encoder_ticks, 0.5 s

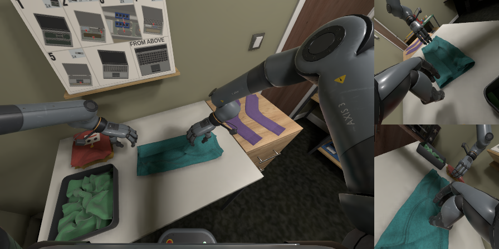R joints 109 32 -139 82 -156 -41 -118, 513 -54 73, 0 9 -100, -19 98 9, 36, tips 16 20 123, 26 73 125, 6 73 125, -15 72 121. L joints 75 85 -99 104 139 -40 -78, 493 284 82, 1 -3 -100, -19 98 -3, 34, tips 17 -22 123, 26 -72 124, 6 -72 125, -15 -72 121. Torso joints 736. Base. Head 0 49. Camera 129 0 639, 66 0 -75, 0 -100 0
3286,2417,465,2986,276,1584,703,36,16,20,123,26,73,125,6,73,125,-15,72,121,2897,3021,926,3232,3635,1588,1156,34,17,-22,123,26,-72,124,6,-72,125,-15,-72,121,736,0,0,2048,2048,2602

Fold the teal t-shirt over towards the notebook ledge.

3335,2372,510,3057,317,1663,729,34,17,21,124,26,72,125,6,72,125,-15,73,121,2888,3016,931,3228,3645,1597,1156,34,17,-21,123,26,-72,124,6,-73,124,-15,-72,121,736,0,0,2048,2049,2602
